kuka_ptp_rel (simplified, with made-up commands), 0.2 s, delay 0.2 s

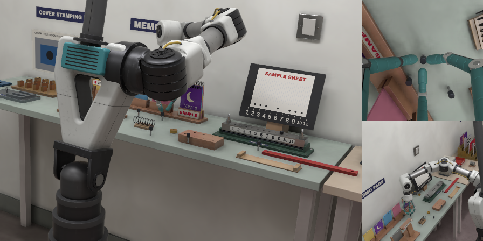R joints 117 1 -113 63 -65 78 110, 615 133 48, 0 0 -100, -60 80 0, 16, tips 0 -16 198, 12 7 197, -12 7 198. Torso joints 213. Base. Camera -949 -852 530, 83 48 -27, 52 -85 7

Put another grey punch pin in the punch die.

PTP_REL {A1 -0.04, A2 0.01, A3 -0.03, A4 0.12, A5 -0.05, A6 -0.10, A7 0.10}
GRIP(12.6)
SET_thumb({thumb_x 0.0, thumb_y 5.3, thumb_z -0.3})
SET_index({index_x -3.0, index_y -1.6, index_z -0.2})
SET_middle({middle_x 3.2, middle_y -1.6, middle_z -0.2})
